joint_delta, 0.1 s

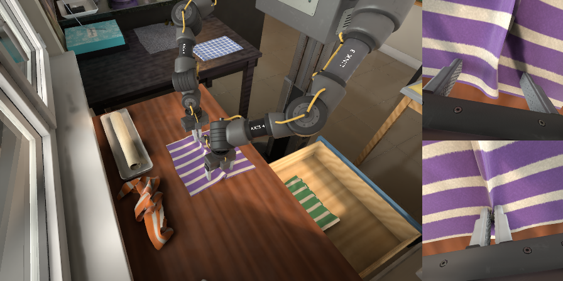R joints 61 1 -113 58 -48 -8 59, 489 -34 815, 0 14 -99, 100 -4 0, 8. L joints 45 16 -70 59 -68 -38 26, 499 170 814, 0 0 -100, -100 1 0, 90. Torso joints 940. Camera 783 602 1606, -32 -57 -76, -86 51 -1

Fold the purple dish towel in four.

R499499499498501501499495 L501502502507494498506500
